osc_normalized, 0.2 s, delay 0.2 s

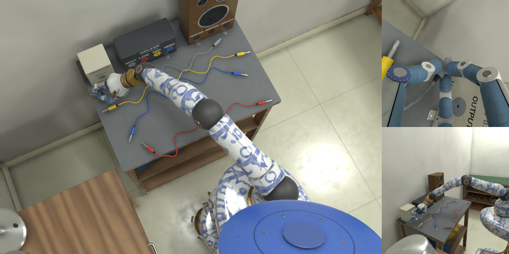R 674 444 58, 23 75 -62, 92 4 39, 10, tips 0 -14 146, 8 5 144, -13 8 146. Base. Camera -1 332 1570, 27 -11 -96, -36 -93 0

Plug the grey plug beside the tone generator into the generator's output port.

[0.006, 0.002, 0.015, 0.100, -0.032, -0.111, 1.00, 0.000, 0.000, 0.000, 0.000, 0.000, 0.000, 0.000, 0.000, 0.000, 0.000, 0.000, 0.000]
